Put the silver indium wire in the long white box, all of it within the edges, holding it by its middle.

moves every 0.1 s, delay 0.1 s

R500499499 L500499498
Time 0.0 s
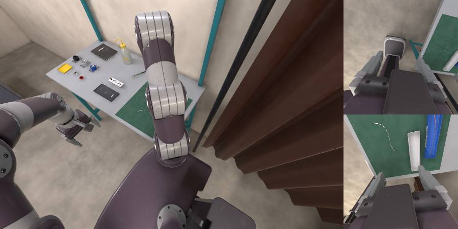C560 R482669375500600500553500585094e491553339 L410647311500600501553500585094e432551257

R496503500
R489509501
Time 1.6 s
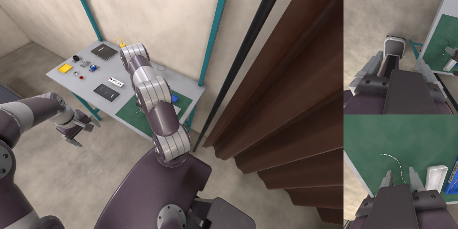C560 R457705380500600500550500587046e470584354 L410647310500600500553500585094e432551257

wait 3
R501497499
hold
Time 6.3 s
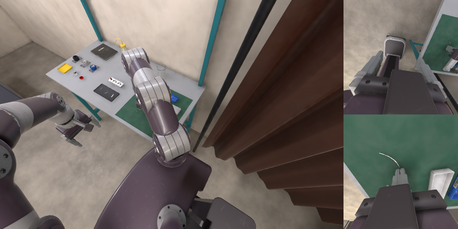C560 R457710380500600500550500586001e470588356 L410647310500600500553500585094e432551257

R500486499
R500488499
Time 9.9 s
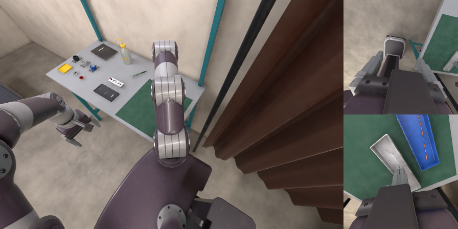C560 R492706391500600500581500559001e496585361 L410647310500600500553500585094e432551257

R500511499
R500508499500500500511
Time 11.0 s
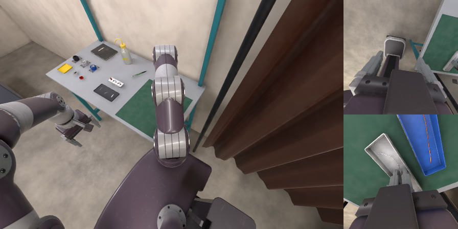C560 R492711390500600500581500559012e495590363 L410647310500600500553500585094e432551257

R500482499
R501471497
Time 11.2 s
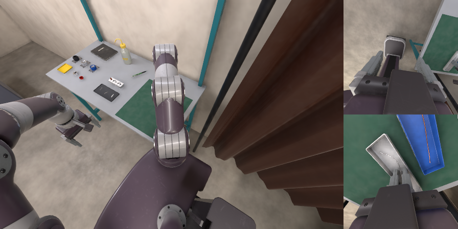C560 R492709390500600500581500559012e495589363 L410647310500600500553500585094e432551257

R502464496500500500533
R506459491
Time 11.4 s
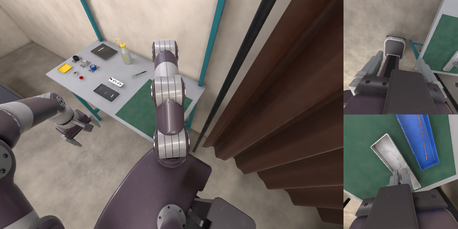C560 R493703390500600500581500559012e496584361 L410647310500600500553500585094e432551257

R510458486500500500540
R512463482500500500540
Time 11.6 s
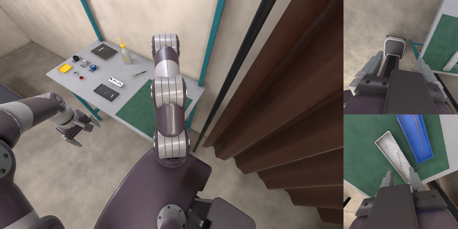C560 R494694388500600501581500559056e497576357 L410647310500600500553500585094e432551257

R513470480499500500538
R512478483
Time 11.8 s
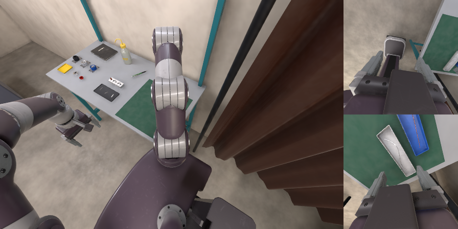C560 R497687385500600501581499559094e498569353 L410647310500600500553500585094e432551257

R509484487
R505491492
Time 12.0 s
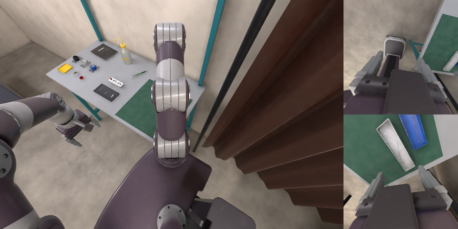C560 R499682382500600500581500559094e500564350 L410647311500600500553500585094e432551258

hold
hold
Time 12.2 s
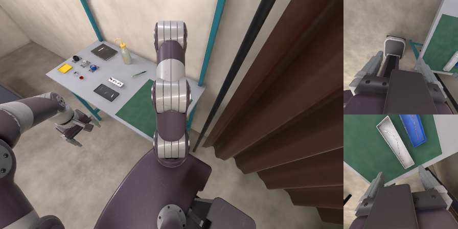C560 R500681381500600500581500559094e501562348 L410647311500600500553500585094e432551257

R500499498
hold
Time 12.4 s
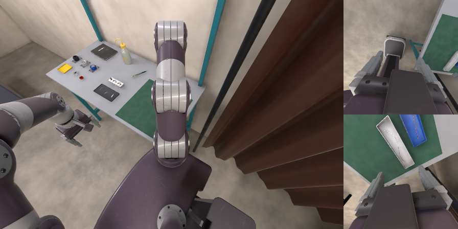C560 R500681380500600500581500559094e501562348 L410647310500600500553500585094e432551257

hold
hold
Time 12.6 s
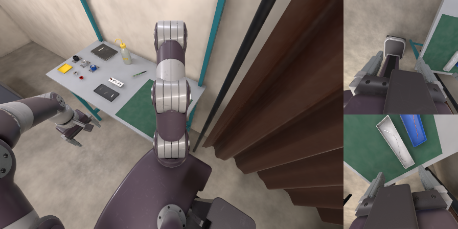C560 R500681380500600500581500559094e501562348 L410647310500600500553500585094e432551257

hold
hold
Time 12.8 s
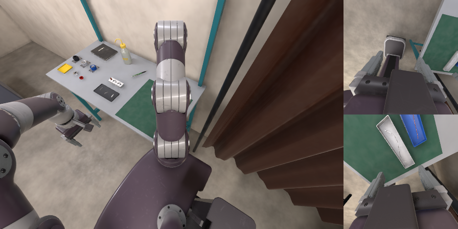C560 R500681380500600500581500559094e501562348 L410647310500600500553500585094e432551257

hold
hold
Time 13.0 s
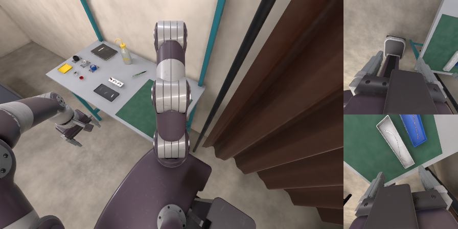C560 R500681380500600500581500559094e501562348 L410647310500600500553500585094e432551257

done
